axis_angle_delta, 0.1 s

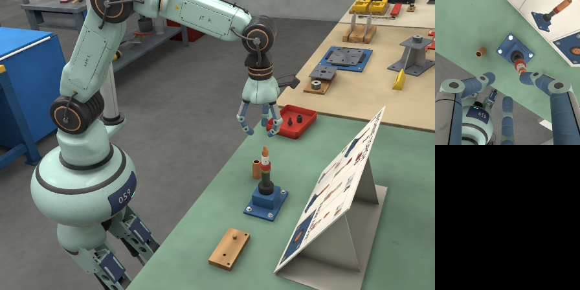R 512 80 238, 0 -1 -100, 7 -100 1, 43, tips 0 -30 146, 26 15 146, -25 15 146. Base. Camera 802 -795 803, -36 75 -55, 92 38 -9

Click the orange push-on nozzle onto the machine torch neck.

position: -1.9 3.3 -2.9; rotation: 0.00 0.00 -1.00 0.5; gripper: 4.4; thumb: 0.0 0.0 0.0; index: 0.0 0.0 0.0; middle: -0.1 0.1 0.0
